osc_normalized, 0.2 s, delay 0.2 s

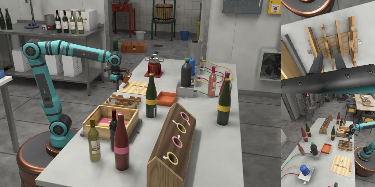R 476 101 132, 0 0 -100, 0 100 0, 30. Base. Camera 1142 -1710 938, -24 88 -40, 97 26 0

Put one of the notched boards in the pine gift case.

[0.000, 0.000, 0.000, 0.000, 0.000, 0.000, 0.46, 0.000, 0.000, 0.000]
